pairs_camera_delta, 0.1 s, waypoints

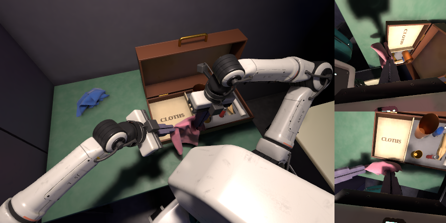R 114 42 626, -13 55 83, 95 -17 27, 2. L 10 64 609, 55 3 83, -45 -83 33, 3. Base. Camera 1584, -1 -53 -85

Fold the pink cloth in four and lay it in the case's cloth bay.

R: position x=+5 y=+20 z=-2 rotation rx=-1.1 ry=+0.4 rz=-0.4 grip=-2 | L: position x=+4 y=+20 z=-2 rotation rx=-0.2 ry=-3.0 rz=-0.4 grip=-3 | base forward=-1 left=+0 turn_left=+0.0
